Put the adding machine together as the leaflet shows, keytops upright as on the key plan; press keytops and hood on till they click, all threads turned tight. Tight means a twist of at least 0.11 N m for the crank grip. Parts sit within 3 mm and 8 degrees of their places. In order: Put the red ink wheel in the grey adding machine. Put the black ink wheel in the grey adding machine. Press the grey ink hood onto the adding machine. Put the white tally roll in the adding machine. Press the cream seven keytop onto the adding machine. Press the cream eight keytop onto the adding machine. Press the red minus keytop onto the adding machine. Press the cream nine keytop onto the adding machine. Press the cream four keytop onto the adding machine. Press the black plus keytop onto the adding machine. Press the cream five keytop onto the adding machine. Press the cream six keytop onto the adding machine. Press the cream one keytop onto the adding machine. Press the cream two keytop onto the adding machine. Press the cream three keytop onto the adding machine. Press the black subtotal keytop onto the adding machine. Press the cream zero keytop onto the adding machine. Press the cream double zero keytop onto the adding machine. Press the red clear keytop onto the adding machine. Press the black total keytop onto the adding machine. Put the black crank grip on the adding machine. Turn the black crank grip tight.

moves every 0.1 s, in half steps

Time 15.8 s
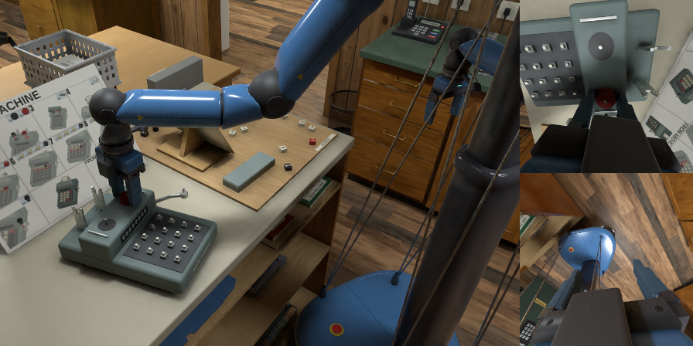C538 R637676544500600500588500547094e675614473 L429675447500600500417500556042e508613458

hold
hold
hold
L500486500
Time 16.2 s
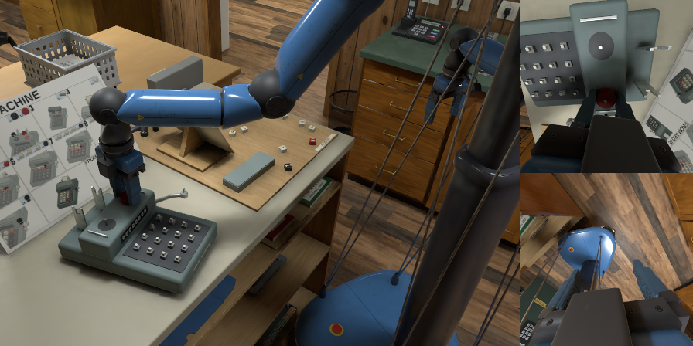C538 R637676544500600500588500547094e675614473 L429674447500600500417500556037e508613458

L500470502500500500513
L503456518502498500500
L508448537502494500500
L513442569504488501500
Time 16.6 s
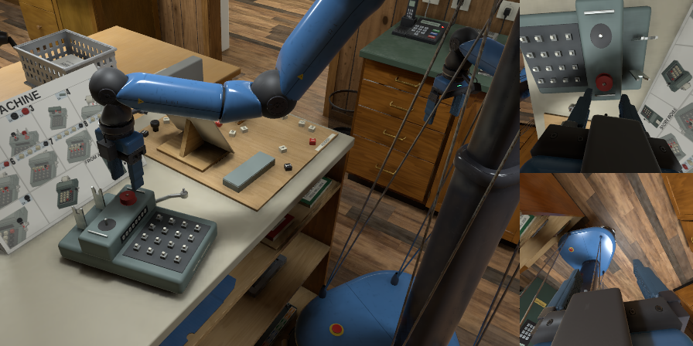C538 R637676544500600500588500547094e675614473 L430664452499600501415499553050e509614460

L518440598509480503500
L522444612512476500500
L523450618512476500500
L525456620512474500500
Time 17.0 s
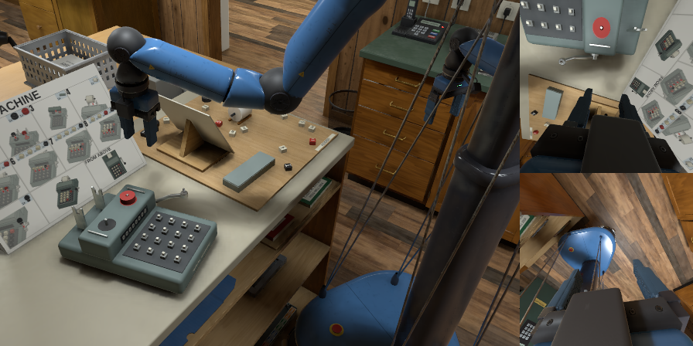C538 R637676544500600500588500547094e675614473 L434652478497600508407494537050e512616467

L525460622514474500500
L524464624514474500500
L524470624514474500500
L524478626514474498500
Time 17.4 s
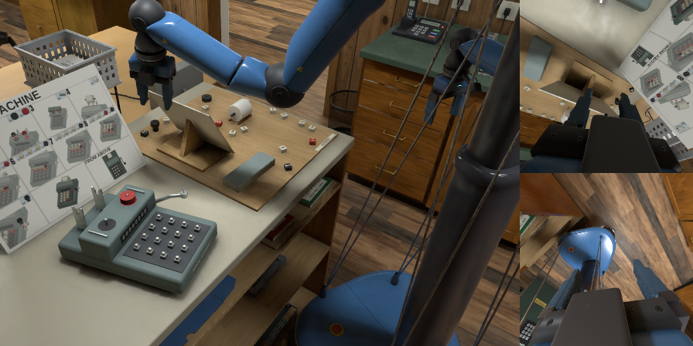C538 R637676544500600500588500547094e675614473 L440645505494598517402491517050e515616475

L524486626514476498500
L524494628514476500500
L524504628516476499500
L524514626516478499500
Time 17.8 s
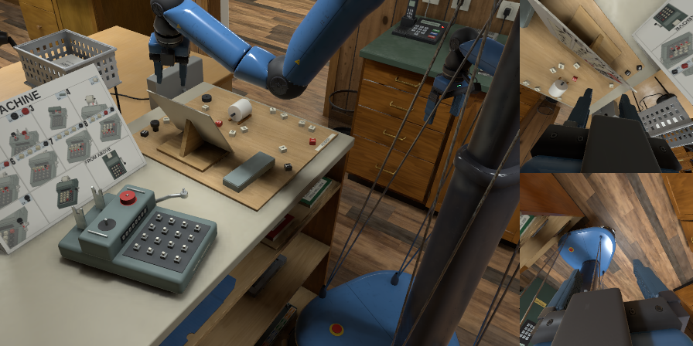C538 R637676544500600500588500547094e675614473 L445644533491596526400491498050e517616484

L526524624514478500500
L525532622514478500500
L523538620516480499500
L523542620516480499500
